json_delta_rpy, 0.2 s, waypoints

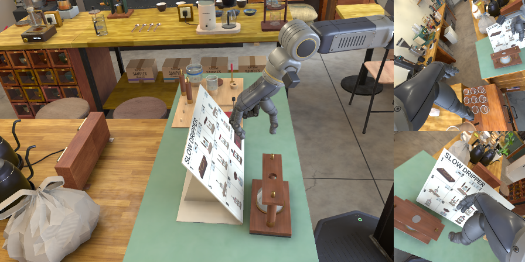R 566 46 1112, -13 9 -99, 92 -35 -15, 58, tips 15 10 124, 23 84 125, 7 84 125, -10 40 66, -22 39 60. L 361 369 1349, 0 0 -100, -100 0 0, 96, tips 15 12 123, 21 -106 124, 4 -106 125, -13 -107 122, -28 -104 102. Base. Camera 827 661 1613, -14 -79 -60, -97 24 -8

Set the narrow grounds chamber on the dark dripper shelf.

{"right": {"position": {"x": -2.5, "y": -54.7, "z": 7.7}, "rotation": {"roll": -0.7, "pitch": -0.7, "yaw": 1.3}, "grip": 0.63, "thumb": {"thumb_x": 0.1, "thumb_y": -0.9, "thumb_z": 0.0}, "index": {"index_x": 0.0, "index_y": 0.7, "index_z": 0.0}, "middle": {"middle_x": 0.0, "middle_y": 0.7, "middle_z": 0.0}, "ring": {"ring_x": -0.1, "ring_y": 0.7, "ring_z": -0.6}, "little": {"little_x": 0.2, "little_y": 0.0, "little_z": 0.1}}, "left": {"position": {"x": 0.3, "y": 0.0, "z": -0.2}, "rotation": {"roll": 0.1, "pitch": -0.1, "yaw": 0.0}}}
